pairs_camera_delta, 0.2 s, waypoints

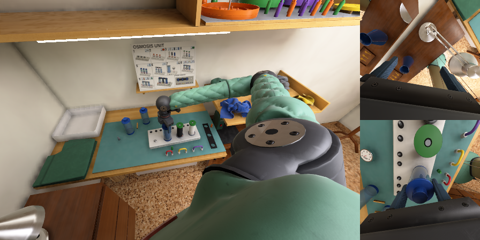R -88 53 891, 0 69 73, 60 58 -55, 59. L -643 303 153, 0 69 73, 73 -49 47, 110. Base. Head -43 46. Camera 836, 0 -69 -73

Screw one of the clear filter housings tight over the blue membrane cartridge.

R: position x=+0 y=+1 z=+0 rotation rx=+0.0 ry=+2.4 rz=+3.2 grip=-4 | L: position x=+0 y=+0 z=+0 | base forward=+0 left=+0 turn_left=+0.0 | head pan=+0.1 tilt=+0.0
